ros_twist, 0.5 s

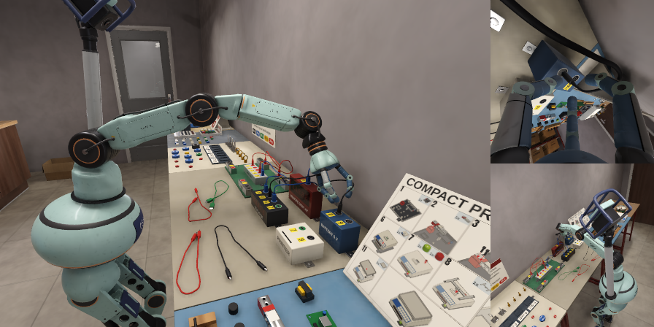R 701 -302 137, 16 -57 -80, 22 -77 60, 40, tips 0 -26 147, 27 15 147, -23 13 147. Base. Camera 236 -915 499, 25 91 -33, 96 -27 -1

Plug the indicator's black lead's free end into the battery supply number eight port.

twist: {linear: {x: 0.000, y: 0.000, z: 0.000}, angular: {x: 0.00, y: -0.01, z: 0.00}}
gripper: {position: 0.037}
thumb: {thumb_x: 0.000, thumb_y: 0.000, thumb_z: 0.000}
index: {index_x: -0.007, index_y: -0.005, index_z: -0.001}
middle: {middle_x: 0.000, middle_y: 0.000, middle_z: 0.000}
cmd_vel: {linear: {x: 0.000, y: 0.000}, angular: {z: 0.000}}
